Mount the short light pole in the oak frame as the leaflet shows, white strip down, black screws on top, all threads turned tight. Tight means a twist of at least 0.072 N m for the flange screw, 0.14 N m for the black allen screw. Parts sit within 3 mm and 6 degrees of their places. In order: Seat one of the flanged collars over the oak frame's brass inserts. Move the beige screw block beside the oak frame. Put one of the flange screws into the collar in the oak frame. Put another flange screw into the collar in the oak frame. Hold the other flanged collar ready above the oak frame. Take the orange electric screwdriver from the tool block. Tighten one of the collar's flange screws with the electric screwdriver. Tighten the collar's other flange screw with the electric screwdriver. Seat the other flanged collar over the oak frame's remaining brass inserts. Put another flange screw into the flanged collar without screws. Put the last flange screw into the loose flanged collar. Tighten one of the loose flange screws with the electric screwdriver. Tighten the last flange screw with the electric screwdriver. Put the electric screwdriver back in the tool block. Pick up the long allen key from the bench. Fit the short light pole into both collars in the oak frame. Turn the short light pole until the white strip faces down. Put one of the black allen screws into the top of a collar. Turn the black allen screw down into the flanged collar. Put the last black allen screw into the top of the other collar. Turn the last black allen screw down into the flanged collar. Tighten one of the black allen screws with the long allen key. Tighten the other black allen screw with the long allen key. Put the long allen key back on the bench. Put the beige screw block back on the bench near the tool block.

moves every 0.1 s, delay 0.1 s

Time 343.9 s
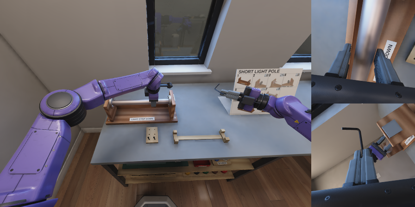C545 R577590353422515561489592463003e631581236 L495626373499596527503527404045e432565305 E500545

L499499501519500501500
L498499502529500501500e478496497
L499498502536500501500
L500498502540500501500
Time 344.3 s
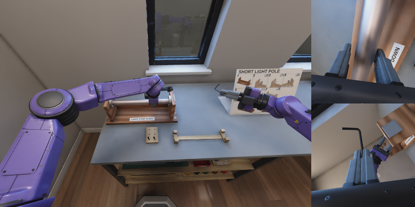C545 R577590353422515561489592463003e631581236 L495626374498588548503548412045e426563304 E500545

L501497502542500502500
L501497502541500502500e511500502
L501497502539500501500
L501496501533501500500
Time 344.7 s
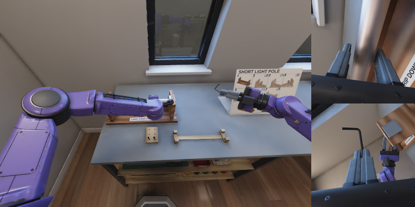C545 R577590353422515561489592463003e631581236 L494625375496552585501586448045e424562303 E500545

L501496500525501500500
L501497500516500501500
hold
hold
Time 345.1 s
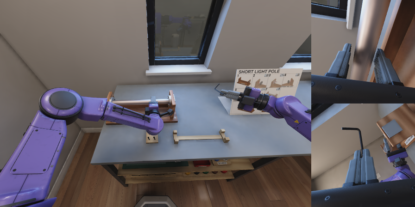C545 R577590353422515561489592463003e631581236 L495624375497520598501598480045e431563304 E500545

hold
L499500500500500500500
hold
L500500500
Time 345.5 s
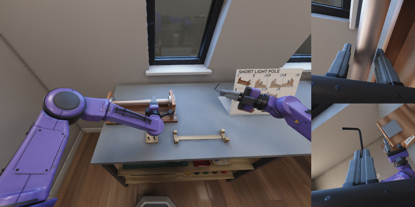C545 R577590353422515561489592463003e631581236 L495624375497517598501598483045e432563304 E500545

hold
hold
hold
L500501500
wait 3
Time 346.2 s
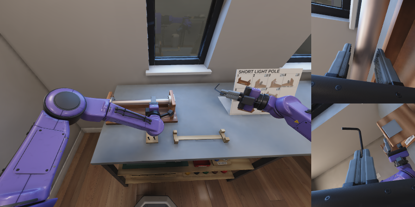C545 R577590353422515561489592463003e631581236 L495624375497517598500598483045e432563304 E500545

L500500500497500500500
L500500499493500499500
L499500499490500499500
L499500499488500499500
L499500500488500500500
